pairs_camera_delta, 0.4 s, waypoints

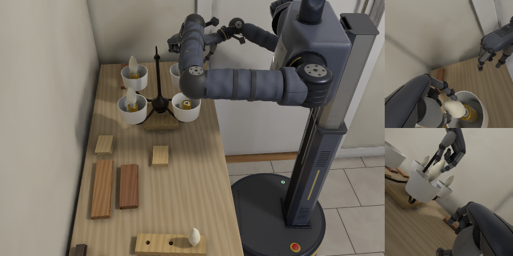R 29 -308 1668, -48 77 42, -77 -14 -63, 32, tips 15 14 124, 15 79 126, 6 44 74, -10 40 66, -21 39 60. L -37 -279 1483, 0 72 69, 55 58 -61, 4, tips 1 -34 124, 28 -61 126, 7 -45 70, -10 -42 62, -22 -41 56. Base. Camera 1894, 0 -72 -69

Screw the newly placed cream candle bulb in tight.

R: position x=-1 y=+0 z=+0 thumb thumb_x=+0 thumb_y=+0 thumb_z=+0 index index_x=+0 index_y=+0 index_z=+0 middle middle_x=+0 middle_y=+0 middle_z=+0 ring ring_x=+0 ring_y=+0 ring_z=+0 little little_x=+0 little_y=+0 little_z=+0 | L: position x=-1 y=+1 z=+1 grip=+9 thumb thumb_x=+1 thumb_y=+8 thumb_z=+0 index index_x=+0 index_y=-6 index_z=-1 middle middle_x=+0 middle_y=+0 middle_z=+0 ring ring_x=+0 ring_y=+0 ring_z=+0 little little_x=+0 little_y=+0 little_z=+0 | base forward=+0 left=+0 turn_left=+0.0
